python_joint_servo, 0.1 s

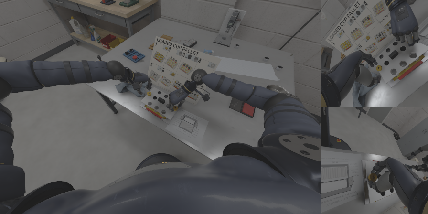R joints 48 54 -65 106 96 -66 -62, 421 -164 803, 1 0 -100, -20 98 0, 23, tips 16 28 124, 23 66 124, 6 66 124, -10 40 63, -21 39 57. L joints 94 29 -110 101 74 -36 26, 526 -1 879, 0 0 -100, -56 83 0, 37, tips 15 -21 124, 24 -73 126, 6 -73 125, -10 -40 66, -21 -39 60. Torso joints 661. Base. Camera 118 -13 1357, 50 -10 -86, -19 -98 0
right.servo_j([0.838, 0.934, -1.139, 1.845, 1.680, -1.148, -1.078])
right.gripper.move(0.023)
right.move_thumb(0.016, 0.028, 0.124)
right.move_index(0.023, 0.066, 0.124)
right.move_middle(0.006, 0.066, 0.124)
right.move_ring(-0.010, 0.040, 0.063)
right.move_little(-0.021, 0.039, 0.057)
left.servo_j([1.637, 0.502, -1.928, 1.763, 1.285, -0.627, 0.447])
left.gripper.move(0.037)
left.move_thumb(0.015, -0.021, 0.124)
left.move_index(0.024, -0.073, 0.126)
left.move_middle(0.006, -0.073, 0.125)
left.move_ring(-0.010, -0.040, 0.066)
left.move_little(-0.021, -0.039, 0.060)
torso.move(0.661)
base.move(0.000, 0.000, 0.000)

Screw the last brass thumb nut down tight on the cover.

right.servo_j([0.766, 1.028, -1.127, 1.996, 1.439, -0.918, -0.580])
right.gripper.move(0.008)
right.move_thumb(0.017, 0.042, 0.119)
right.move_index(0.022, 0.059, 0.123)
right.move_middle(0.006, 0.059, 0.122)
right.move_ring(-0.010, 0.040, 0.061)
right.move_little(-0.020, 0.040, 0.054)
left.servo_j([1.636, 0.502, -1.928, 1.761, 1.287, -0.626, 0.444])
left.move_ring(-0.010, -0.040, 0.065)
base.move(0.000, 0.000, 0.001)
